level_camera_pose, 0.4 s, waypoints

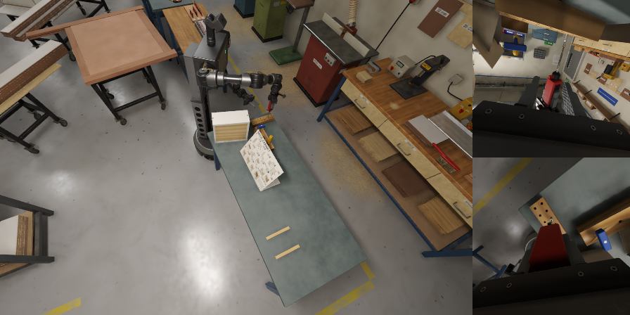R 366 1336 1267, -1 100 1, 5 1 -100, 42. L 245 1436 1362, 67 0 -74, 74 0 67, 43. Base. Camera 1575, 3 88 48, 100 -4 0
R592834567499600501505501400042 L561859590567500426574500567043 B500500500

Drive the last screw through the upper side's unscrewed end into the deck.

R592822567499600501505501400032
